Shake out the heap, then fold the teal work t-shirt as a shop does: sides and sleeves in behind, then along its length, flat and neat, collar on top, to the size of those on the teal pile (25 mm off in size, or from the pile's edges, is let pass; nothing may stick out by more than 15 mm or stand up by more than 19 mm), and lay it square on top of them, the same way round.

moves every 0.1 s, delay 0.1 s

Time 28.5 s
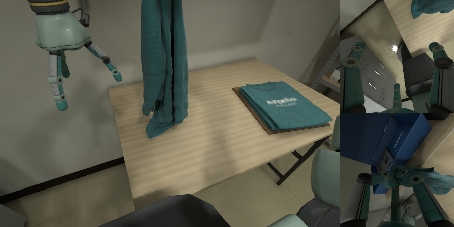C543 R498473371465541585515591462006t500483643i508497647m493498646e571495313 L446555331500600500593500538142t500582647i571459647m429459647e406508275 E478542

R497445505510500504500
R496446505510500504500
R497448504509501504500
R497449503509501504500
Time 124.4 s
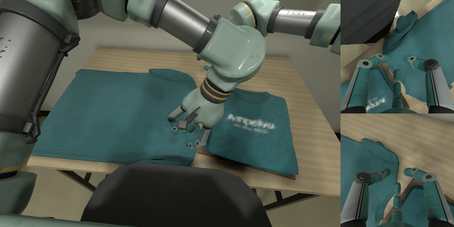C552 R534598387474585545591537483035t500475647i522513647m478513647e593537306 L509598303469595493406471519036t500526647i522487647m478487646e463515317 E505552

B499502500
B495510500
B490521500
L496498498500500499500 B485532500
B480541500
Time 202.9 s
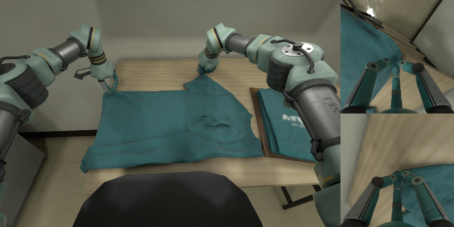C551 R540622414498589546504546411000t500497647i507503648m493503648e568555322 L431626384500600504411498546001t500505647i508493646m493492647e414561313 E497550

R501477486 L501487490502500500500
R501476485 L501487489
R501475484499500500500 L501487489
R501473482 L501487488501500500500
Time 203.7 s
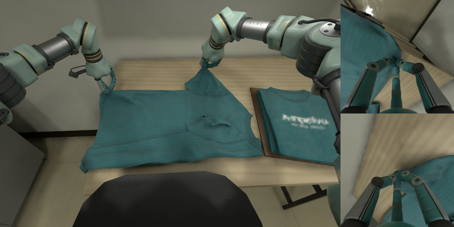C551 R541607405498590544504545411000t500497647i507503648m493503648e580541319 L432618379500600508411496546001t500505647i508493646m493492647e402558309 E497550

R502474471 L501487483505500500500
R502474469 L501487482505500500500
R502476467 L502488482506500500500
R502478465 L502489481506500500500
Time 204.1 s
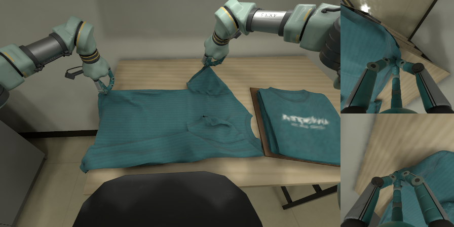C551 R541600398498589545504545411000t500497647i507503648m493503648e586536316 L432615375500599512411494546001t500505647i508493646m493492647e397557306 E497550

R502480464499500501500 L502491481507500500500e483507488
R502482464500500502500 L501492481507500501500e483507487
R503486464 L502494481508500501500e484506488
R502489464500499502500 L502495481508500501500e484506487
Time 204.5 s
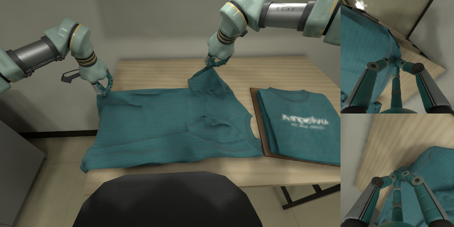C551 R541594386497589545504545411000t500497647i507503648m493503648e595530310 L433613369499598520411490545001t500505647i508493646m493492647e389559301 E497550

R502494463500499502500 L502497481508500500500e484505487
R502497464501499503500 L502498481508500500500e484506486
R502503464 L501501481509500500500e485508486
R502507465501499503500 L501503481509500500500
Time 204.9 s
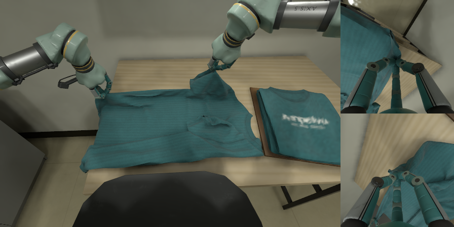C551 R542592376495589545503545411000t500497647i507503648m493503648e602528306 L433611364499596529411486544001t500505647i508493646m493492647e384559296 E497550

R502512465500499503500 L501505481509500500500
R502517466500499503500 L501507481509500500500
R502520466500499503500 L501509481509500501500
R502522468e515511492 L501510481508500501500
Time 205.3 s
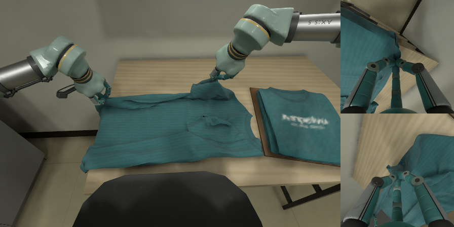C551 R542596366491588546503546411000t500497647i507503648m493503648e608531302 L433614359498593538411481542001t500505647i508493646m493492647e379563291 E497550

R502524469500500503500 L501510482508500501500
R502525470 L501511482507500500500
R502525471499500503500 L501511483507500500500
R501524473499499502500 L501510484507500500500
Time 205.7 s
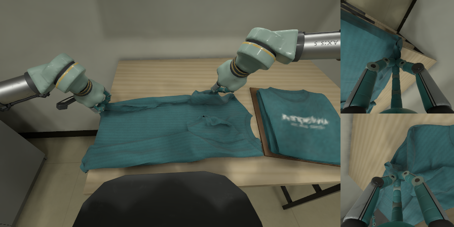C551 R543602358489588546502546411000t500497647i507503648m493503648e611534301 L433616354498589545411477541001t500505647i508493646m493492647e377565289 E497550

R502524474499499502500 L501510485507500500500
R502523476499499502500 L501509486507500500500
R502521478 L501508487506500500500
R501519480499499502500 L501507488505500500500e496503494
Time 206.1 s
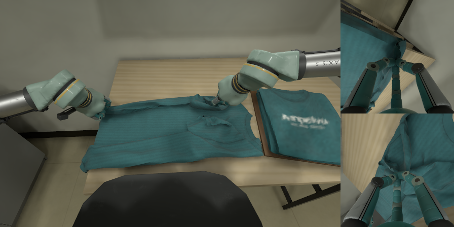C551 R543611349487588545502546411000t500497647i507503648m493503648e615540298 L434620350498585552411474539001t500505647i508493646m493492647e374570284 E497550

R501517481 L502506490505500501500e496493498
R501515483499500502500 L501506491e498483502
R501513484499500502500 L501505492503500501500e499475505
R501511486499500502500 L500505492502500500500e500470506
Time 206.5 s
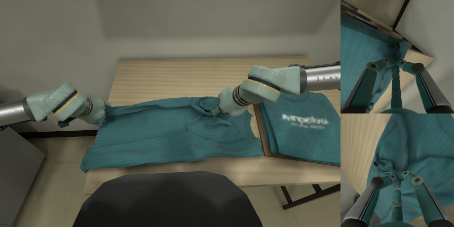C551 R543617344485588544501545411000t500497647i507503648m493503648e617544297 L434623347497583556412472537001t500505647i508493646m493492647e373566284 E497550

R501510486 L501504492502500500500e501464508
R500509488499499501500 L501504493502500500500e506460512
R500508489499499501500 L505503494502501499500e514447518
R500507490 L501503494502500500500e522436522
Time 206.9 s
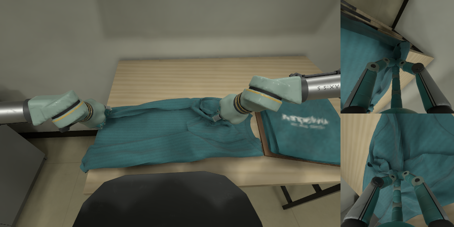C551 R544620340483589543501544410000t500497647i507503648m493503648e618546296 L434624345497581558412471537001t500505647i508493646m493492647e374555287 E497550

R501505492499500501500 L498501495e522441519
Le516460512
hold
hold
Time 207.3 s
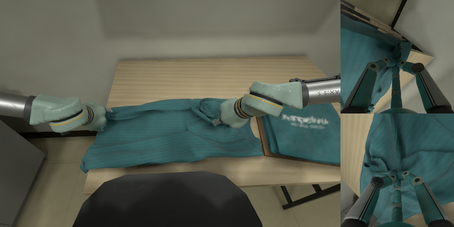C551 R544622338482589542501543410000t500497647i507503648m493503648e618547296 L434625344497580559412470536001t500505647i508493646m493492647e379540291 E497550

hold
L499499499
hold
hold
hold
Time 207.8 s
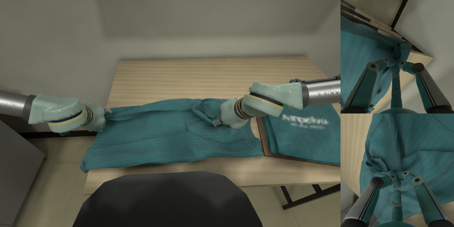C551 R544622338482589542501543410000t500497647i507503648m493503648e619547296 L434625344497581559412471536001t500505647i508493646m493492647e379539291 E497550

R500499501 L499499500
hold
hold
hold
hold
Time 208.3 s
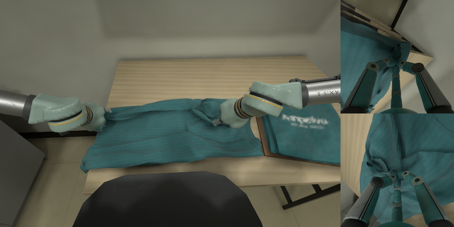C551 R544622338482589542501543410000t500497647i507503648m493503648e619547296 L434625344497581559412471536001t500505647i508493646m493492647e379540291 E497550

hold
R500499497 L500499498499500499500
R501500495499500500500 L499499497497500498500e494504495
R502500493498500500500 L499499496496501497500e493507493
R503500492 L498499496494501497500e490507491
R503500491497500500500 L499499496494502496500e491507491
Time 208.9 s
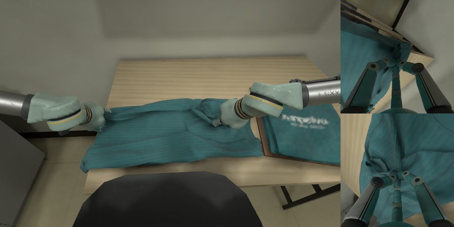C551 R544622337482589541501542409000t500497647i507503648m493503648e619547295 L434625344499582557411473537001t500505647i508493646m493492647e377541289 E497550

R503500490497499500500 L498499496493501496500e491506491
R503501490497499500500 L499499495493501495500e491505491
R503501490497499500500 L498499495493501495500e492507491
R503501490497500500500 L498499496493502495500
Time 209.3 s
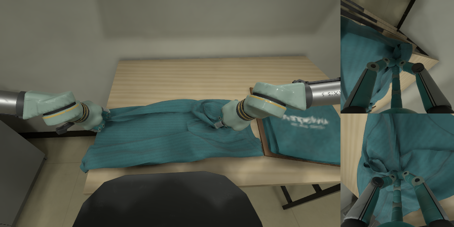C551 R545623334482591538501539408000t500497647i507503648m493503648e620547294 L433626343503586550411480540001t500505647i508493646m493492647e374542286 E497550

R503501490497500500500 L498499496494502495500
R503500490497500499500 L498499496494502496500
R503500491 L498499496494501496500
R503500491498500500500 L499499496494501496500
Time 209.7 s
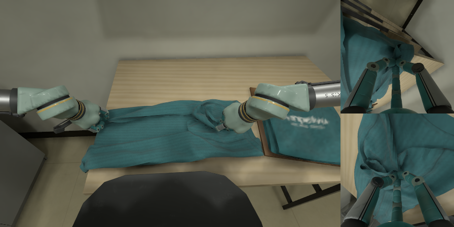C551 R546623332482592535501536407000t500497647i507503648m493503648e621547293 L433626341508589544411487543001t500505647i508493646m493492647e372543284 E497550

R503500493498500500500 L499499496495501496500
R502500494e499497500
hold
hold
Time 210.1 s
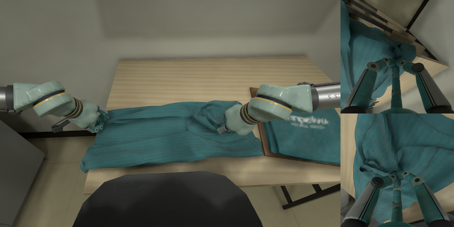C551 R547624330483593534501534406000t500497647i507503648m493503648e621547293 L433626340512591540411492544001t500505647i508493646m493492647e371542283 E497550

hold
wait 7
L499500499
L498502498
L497504497
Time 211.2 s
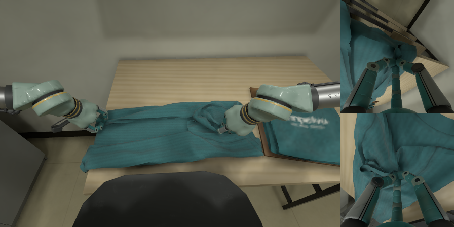C551 R547624330483593533502534406000t500497647i507503648m493503648e621546293 L432626340512591539411493545001t500505647i508493646m493492647e371543283 E497550

L497505497
L497505497
L497504497
L498503498
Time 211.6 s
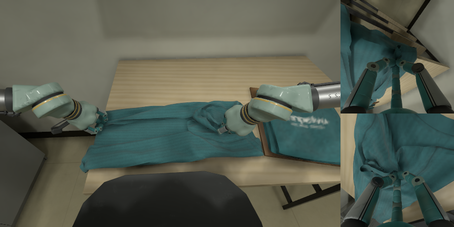C551 R547624330483593533502534406000t500497647i507503648m493503648e621546293 L432628340512591539411493545001t500505647i508493646m493492647e371544282 E497550

hold
Lm537526461
hold
hold
hold
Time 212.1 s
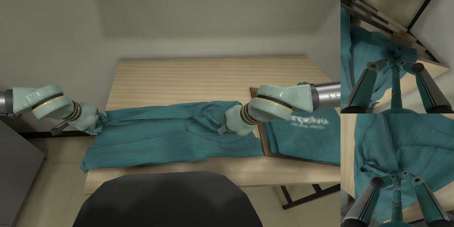C551 R547624330483593533501534406000t500497647i507503648m494503648e621546293 L431629340512591539411493545001t500505647i508493646m493492647e370544282 E497550

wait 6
Lt500468475i467522467m536525463
Lt500482485i478515481m523518478
Lt500506496i500503496m500504495
Lt500519500i513495501m486496500
Lt500520501i515492502m484493501
Lt500517501i514492503m484492502
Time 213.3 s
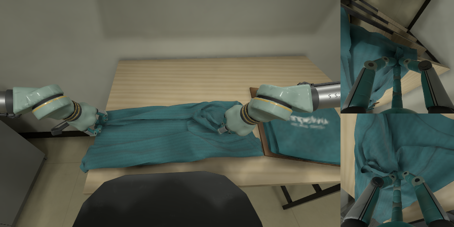C551 R547624330483593533502534406000t500497647i507503648m494503648e621546293 L431629340512591539411493545024t500521646i517490645m484490646e370544282 E497550

Lt500505500i506496501m493496501
Li501499500m499499500
Lt500497499i495503498m505503498
Lt500489496i484509493m515509493
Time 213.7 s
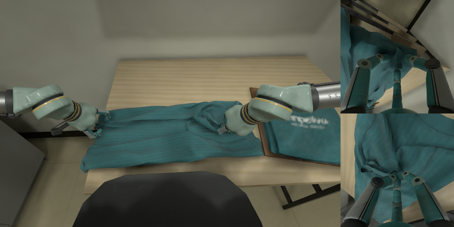C551 R547624330483593533502534406000t500497647i507503648m494503648e621546293 L431629340512591539411493545035t500526646i522487646m478487646e371544282 E497550

Lt500482492i476514487m523514487
Li481511490m519511490
Lt500494499i493504498m507504498
Lt500500502i499499502m501499502
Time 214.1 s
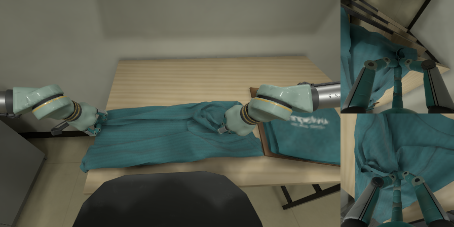C551 R547624330483593533502534406000t500497647i507503648m494503648e621546293 L431629340512591539411493545005t500514643i508497641m492497641e370544282 E497550

L500497496t500502503i501498503m499498503
L499491489i502498503m498497503
L498485484499500500500t500502502i502498503m498498503
L499479485498503501500i502498502m498498502
L502475490496506501500t500501501i502499501m498499501e496490493
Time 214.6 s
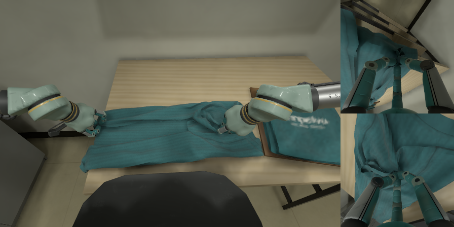C551 R547624330483593533502534406000t500497647i507503648m494503648e621546293 L431626337512591539411493545011t500516645i511494645m489494644e369544280 E497550

L506471496495508501500t500503501i506497502m495497502e501486499
L510469499494510501500t500509501i511494502m489494502
L514468501493511501500
L518468501492513501500
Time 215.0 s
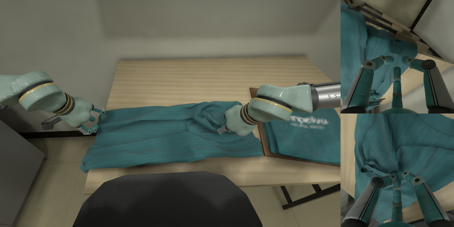C550 R547624330483593533501534406000t500497647i507503648m494503648e621547293 L433617336515594532416495553029t500524646i519489647m481489646e370538279 E497550

L522471501492513501500
L525475501492513501500
L527483501494513500500
L528490502496512499500
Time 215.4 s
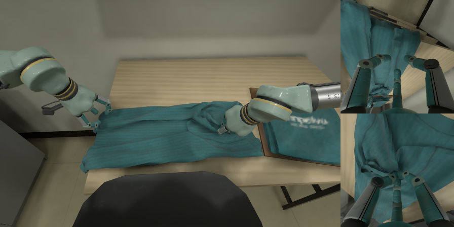C551 R547624330483593533501534406000t500497647i507503648m494503648e621547293 L440610336517596522424499565034t500525646i522488647m478487647e374533284 E497550

L530495502498512497500
L532497503500511496500e518499519
L534499504500511496500
L536499506501511496500
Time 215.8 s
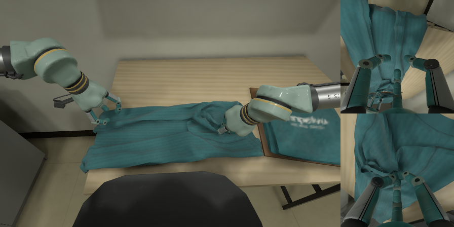C551 R547624330483593533502534406000t500497647i507503648m494503648e621546293 L450609337523596518432502574035t500525646i522488647m478487647e380532289 E497550

L539499507501511496500
L541499508501511495500
L542499509501511495500
L544499510501511495500
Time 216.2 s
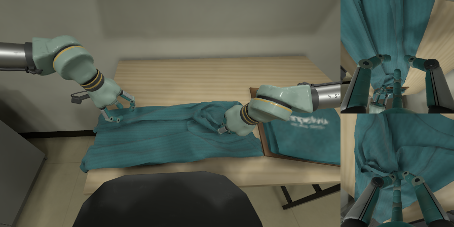C551 R547624330483593533501534406000t500497647i507503648m494503648e621546293 L462609339529594516442504581035t500525646i522488647m478487647e386533296 E497550

L545499511501510495500
L546499511502510496500
L545499511501509496500
L545499511501509496500e533506522
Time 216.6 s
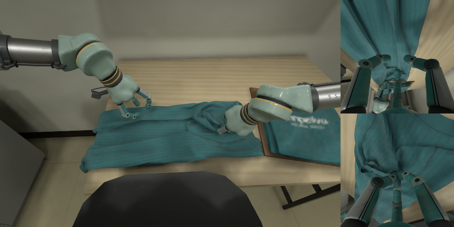C551 R547624329483593533501534406000t500497647i507503648m494503648e621546293 L476609343534593513451506587035t500525646i522488647m478487647e395535303 E497550

L544499511501509496500
L544498511501508496500
L543498511501508496500
L538499510501507497500
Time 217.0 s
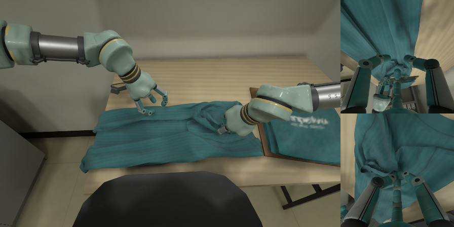C551 R547624329483593533501534406000t500497647i507503648m494503648e621546293 L489608346539591511459507591035t500525646i522488647m478487647e405537309 E497550

L526499506
hold
hold
hold
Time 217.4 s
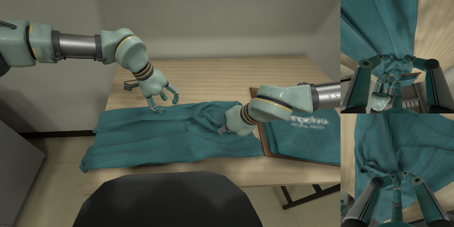C551 R547624329483593533501534406000t500497647i507503648m494503648e621546292 L496609348541591509463507593035t500525646i522488647m478487647e410538312 E497550

hold
hold
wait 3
L505499500499497500500t500505500i504497500m496497500
L513499502498494501500
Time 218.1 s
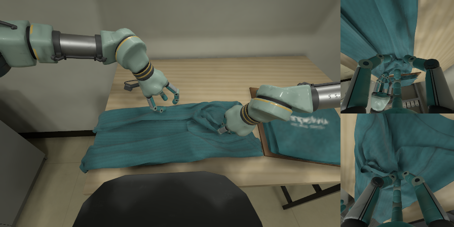C551 R547624329483593533501534406000t500497647i507503648m494503648e621546292 L496609348541591509463507593035t500525646i522488647m478487647e411538312 E497550

L520499503497492502500
L524499504496491503500
L525499503496490503500m499500500
L525499504495489504500
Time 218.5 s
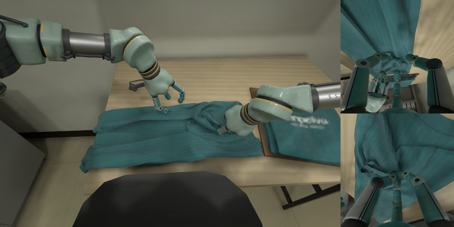C551 R547624329483593533501534406000t500497647i507503648m494503648e621546292 L502609349538592509456509589044t500530646i526485647m474485647e419537315 E497550

L525500503495488504500
L525500504495488504500
L525501503495487504500
L525501504495487504500
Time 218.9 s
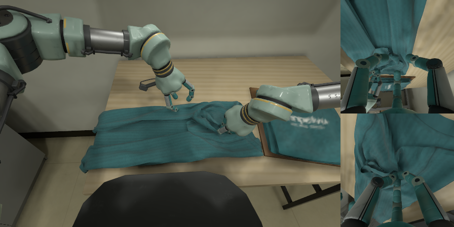C551 R547624329483593533501534406000t500497647i507503648m494503648e621546293 L509609351534594509446512583044t500530646i526485647m474485647e427536316 E497550

L525502503494486504500
L524503503494486504500
L522503503494486504500
L521504503495486504500
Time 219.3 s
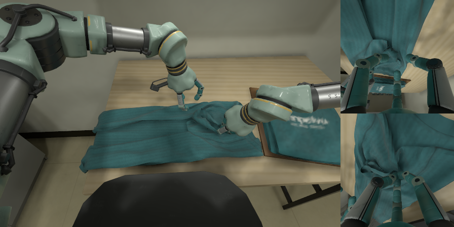C551 R547624329483593533501534406000t500497647i507503648m494503648e621546293 L517610352528596507433514573044t500530646i526485647m474485647e440537318 E497550

L519504502495486504500
L518505501494486504500
L517505501494486504500
L515506501494487504500
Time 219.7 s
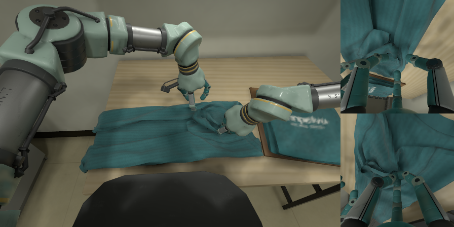C551 R546624329483593533501534406000t500497647i507503648m494503648e621546293 L523612353523597505422515561044t500530646i526485647m474485647e450538318 E497550

L513506501495487504500
L511507500495488503500
L509510500497491502500
L508513499498495501500
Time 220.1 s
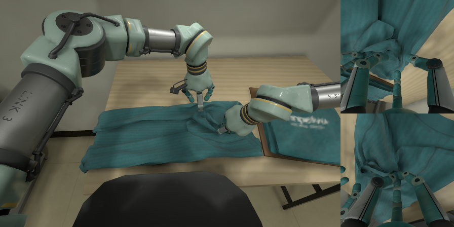C551 R546624329483593533501534406000t500497647i507503648m494503648e621546293 L527614354518598502414515549044t500530646i526485647m474485647e458540317 E497550

L507519499
L505523499
L504525499
L503524499
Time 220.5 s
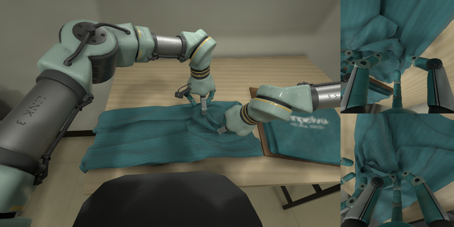C551 R546624329483593533501534406000t500497647i507503648m494503648e621546293 L530620354517598501413515546044t500530646i526485647m474485647e461545317 E497550

L501518499
hold
hold
hold
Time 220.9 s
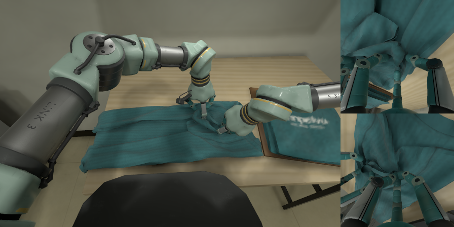C551 R546624329483593533501534406000t500497647i507503648m494503648e621546293 L530626354517598501413515546044t500530646i526485647m474485647e462548317 E497550

hold
Lt500496500i496503500m504502500
Li495503500
Lt500496500i495503499m504502500
Lt500496500i495503499m505503500
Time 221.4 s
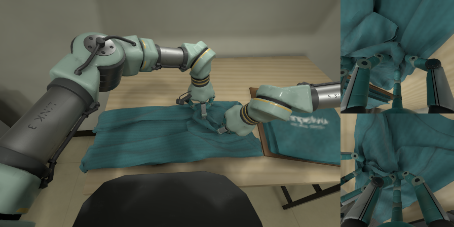C551 R546624329483593533501534406000t500497647i507503648m494503648e621546293 L530626354517598501413515546037t500527646i522487647m477486647e462548317 E497550

Lt500496500i495503500
Lt500496500m505503500
Lt500496500i496502500m505503500
Lt500496500i495503500m505503500
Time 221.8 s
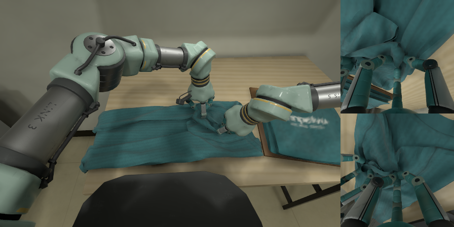C551 R546624329483593533501534406000t500497647i507503648m494503648e621546293 L530626354517598501413515546027t500523646i518490647m481489647e462548317 E497550

Lt500496500i495503500m505503500
Lt500496500i495503500m505503500
Lt500496501i495503500m505503500
Lt500496501i495503500m505503500
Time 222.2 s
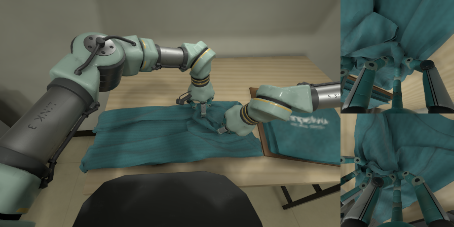C551 R546624329483593533501534406000t500497647i507503648m494503648e621546293 L530626354517598501413515546014t500517646i512493647m487493647e462548317 E497550

Lt500495500i495503500m505503500
Lt500494499i495503499m505503499
Lt500494499i495503499m505503499
Lt500495500i494503499m506503499
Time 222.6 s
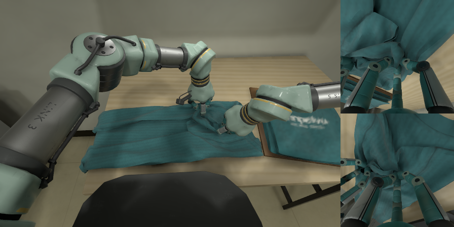C551 R546624329483593533501534406000t500497647i507503648m494503648e621546293 L530626354517598501413515546003t500511647i508496647m492496647e462548317 E497550

Lt500495500
Lt500494499i497501498m508503498
Lt500493499i497501498m504501498
Lt500492496i487507493m512506493
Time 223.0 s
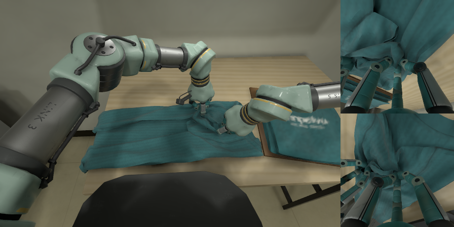C551 R546624329483593533501534406000t500497647i507503648m494503648e621546293 L530626354517598501413515546001t500508648i509496649m493496649e462548317 E497550

Lt500481488i471516480m526515480
Lt500471477i460523462m538521463
Lt500467474i458524456m540521458
Lm540521458
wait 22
L499498498
L497496496501500500500
L496494494502500501500
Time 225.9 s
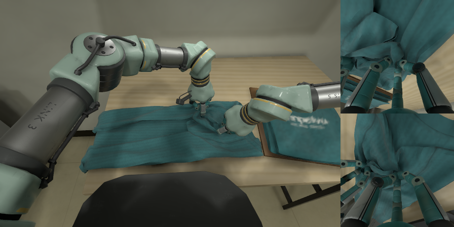C551 R546624329483593533501534406000t500497647i507503648m494503648e621546293 L530626354517598501413515546000t500506647i507496648m494498647e462548317 E497550

R499499498 L493492491503499501500
Rt500533474 L492492489504499501500
R499499497 L491492488504499501500
R499499497 L492493488505500501500
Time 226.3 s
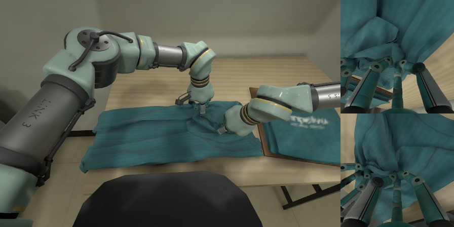C551 R546624329482593533501534406000t500497647i507503648m494503648e621546293 L529625352516599504412513546000t500506647i507496648m494498647e459545318 E497550

R499499497 L491494488505500502500
R499499497 L491496487505500502500
L491497486505499502500
R499499497 L491498485505499501500
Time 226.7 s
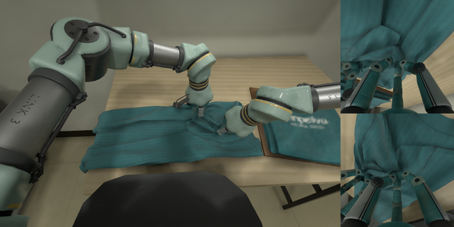C551 R546624329483593533501534406000t500497647i507503648m494503648e621547293 L526623349515598509412509546000t500506647i507496648m494498647e456541318 E497550

L491499484505499501500e494489499
R499500497 L491499484506500501500e496489499
L492500484506500501500e498490499
R500500497 L492501484505500501500e497492499
